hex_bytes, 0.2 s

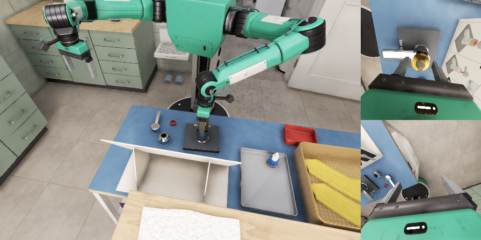R -398 458 712, 0 100 0, -90 0 44, 110. L 89 644 589, 0 100 0, -23 0 -97, 62. Camera 759, -1 72 69, 100 1 0

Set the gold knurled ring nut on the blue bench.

8007FF8008008008000008047FE80B7FC7FFCCC6EA
